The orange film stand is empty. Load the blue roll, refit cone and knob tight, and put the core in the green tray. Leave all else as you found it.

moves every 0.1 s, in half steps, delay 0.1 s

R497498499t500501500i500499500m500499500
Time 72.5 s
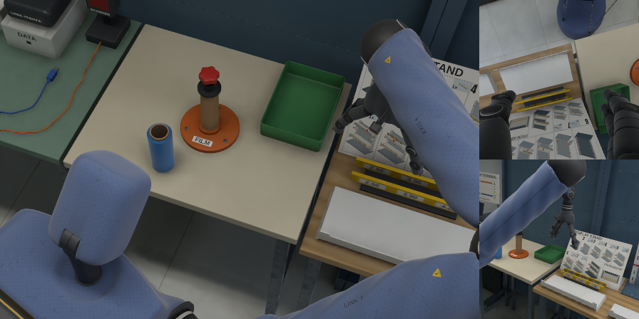C557 R582797452500600500421500561152t500408677i515590678m485590678e593694342

R479494509500502500500t500509500i500491500m500491500
R455490523500506500500t500512500i500488500m500488500
R427486539500512500500t500511499i500489499m500489499e483490543
R404482551500518500500t500508499i500490499m500490499e475486557
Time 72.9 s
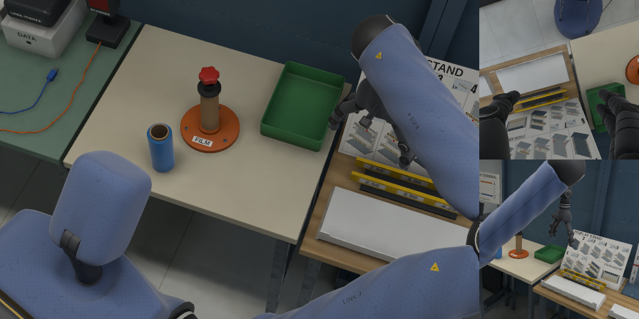C557 R576796455500600500423500564138t500419677i515579679m485579679e592694345

R392482555500522500500t500506500i500489500m500489500e474488565
R392482555500524500500t500506500i500488500m500488500e473490568
R395482555501526502500t500506500i500488500m500488500e469492569
R393482556501528502500t500507500i500488500m500488500e467496570
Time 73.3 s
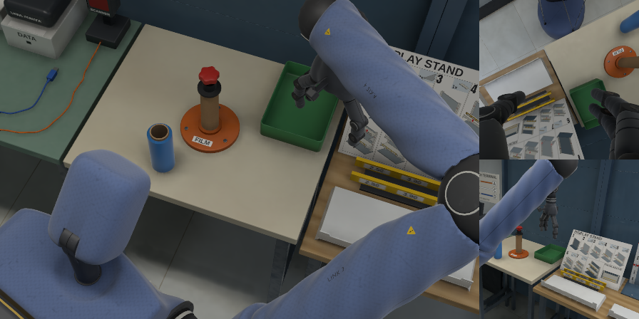C557 R553792467501600499435501576116t500427677i515565678m485565678e585690359

R393484556501528502500t500508500i500488500m500488500e465498574
R392486557501528502500t500509500i500488500m500488500e462498576
R392486557501528502500t500509500i500488500m500488500e459500575
R392488557501528502500t500509500i500490500m500490500e455504578
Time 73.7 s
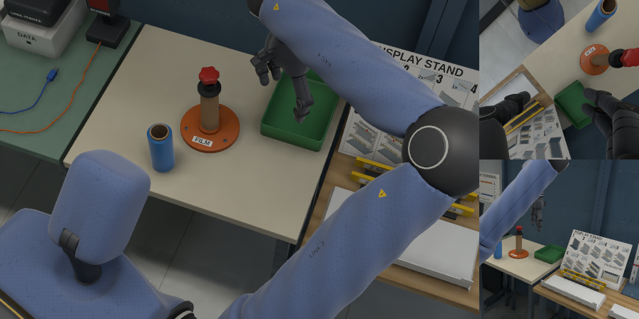C557 R527789481501600499456501590088t500439677i515549678m485549678e572687380

R392488557501526502500t500510500i500495500m500495500e452504575
R393490556501524502500t500510500i500497500m500497500e447506576
R397494554501522502500t500511500e448510573
R402500551503520501500t500502500i500496500m500496500e447512569
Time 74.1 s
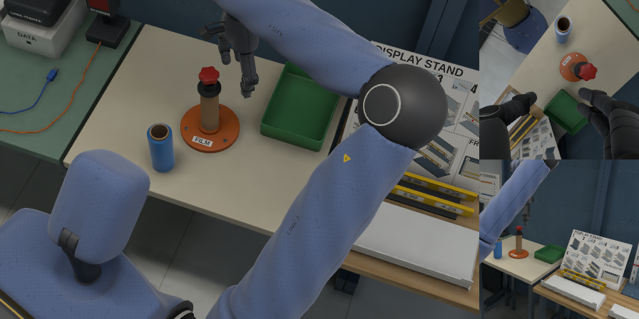C557 R504787494500600499474501596070t500451677i515544678m485544678e558688397

R421506540503514501500t500508499i500491499m500491499e458512556
R446512526501508502500t500503500i500498500m500498500
R473512513501504502500t500510499i500496499m500496499
R491506504t500500501i500504500m500504500
